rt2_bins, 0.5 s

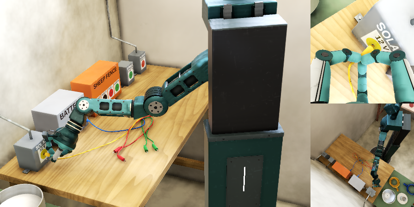R 86 683 50, 14 64 -76, 99 -8 12, 2, tips 0 -11 137, 5 3 134, -10 6 138. Base. Camera -1239 268 983, 87 0 -49, -3 -100 -6

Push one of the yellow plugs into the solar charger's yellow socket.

0 132 136 128 135 125 126 255 128 129 127 127 127 127 130 127 126 128 128 128
